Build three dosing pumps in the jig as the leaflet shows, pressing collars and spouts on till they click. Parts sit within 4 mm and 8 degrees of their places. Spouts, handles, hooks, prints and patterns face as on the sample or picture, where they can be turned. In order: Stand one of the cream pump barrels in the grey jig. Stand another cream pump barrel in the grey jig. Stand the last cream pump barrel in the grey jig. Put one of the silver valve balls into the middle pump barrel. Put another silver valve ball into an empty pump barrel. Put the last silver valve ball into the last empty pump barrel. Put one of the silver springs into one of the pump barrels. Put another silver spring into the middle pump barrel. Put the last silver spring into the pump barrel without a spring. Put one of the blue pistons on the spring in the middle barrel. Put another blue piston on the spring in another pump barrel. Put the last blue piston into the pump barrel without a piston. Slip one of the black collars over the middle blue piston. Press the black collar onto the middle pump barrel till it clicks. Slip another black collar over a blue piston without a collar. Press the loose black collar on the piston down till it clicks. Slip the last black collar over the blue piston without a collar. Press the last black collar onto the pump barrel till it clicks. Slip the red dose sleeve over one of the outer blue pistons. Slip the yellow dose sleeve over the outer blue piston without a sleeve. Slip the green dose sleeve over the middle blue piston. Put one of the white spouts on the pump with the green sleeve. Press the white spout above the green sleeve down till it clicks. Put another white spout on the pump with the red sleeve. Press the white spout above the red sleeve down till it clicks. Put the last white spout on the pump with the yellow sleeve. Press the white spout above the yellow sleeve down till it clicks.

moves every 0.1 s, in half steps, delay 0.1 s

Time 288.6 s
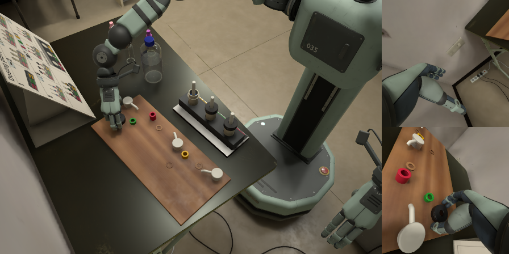C556 R445701396500600502506502400050t513508604i520570605m505571605r492534556e495621457 L577651300499600500573501568081t513510603i518411604m503411605r489410602e661590323

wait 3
Rt500504500i500496500m500497500
Rt500507500i500493500m500493500
Rt500510500i500495500m500490500
Rt500504500i500495500m500495500
Rt500504500i500495500m500495500
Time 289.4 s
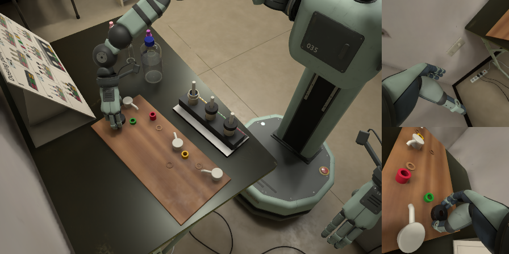C556 R445701396500600502506502400036t513515605i520564605m505563605r492534556e495621457 L577651300499600500573501568081t513510603i518411604m503411605r489410602e661590323

Rt500502500i500499500m500499500
Rt500506499i500499500m500498499r500500498
hold
R504488501t501508499i499497500m500496499r500500497
R504472501t501506499i499496499
